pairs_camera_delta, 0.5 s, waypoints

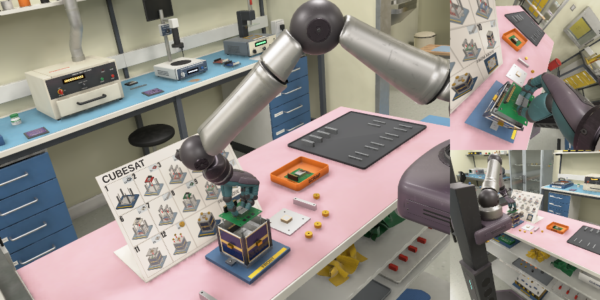R 40 147 1066, 14 90 41, 71 -38 60, 21, tips 15 28 124, 24 63 125, 7 63 125, -11 43 56, -22 42 51. Base. Camera 1585, -14 -90 -41

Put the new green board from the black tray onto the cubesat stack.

position x=+1 y=+8 z=+6 grip=-14 thumb thumb_x=+3 thumb_y=+21 thumb_z=-6 index index_x=-1 index_y=-11 index_z=-4 middle middle_x=-1 middle_y=-10 middle_z=-4 ring ring_x=+0 ring_y=+0 ring_z=+0 little little_x=+1 little_y=-1 little_z=+0 | base forward=+0 left=+0 turn_left=+0.0
